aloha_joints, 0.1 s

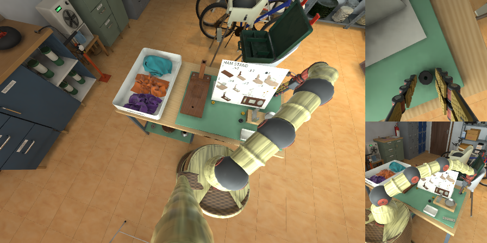R joints 41 64 7 46 9 65 75, 667 -508 847, 7 13 -99, 87 -50 0, 40. Torso joints 213. Base. Camera 36 189 1679, 36 4 -93, 9 -100 0
[0.724, 1.119, 0.117, 0.799, 0.161, 1.135, 1.301, 0.31, 0.213, 0.000, 0.000, 0.000]

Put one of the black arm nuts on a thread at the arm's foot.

[0.722, 1.125, 0.124, 0.802, 0.162, 1.117, 1.300, 0.31, 0.213, 0.000, 0.000, 0.000]
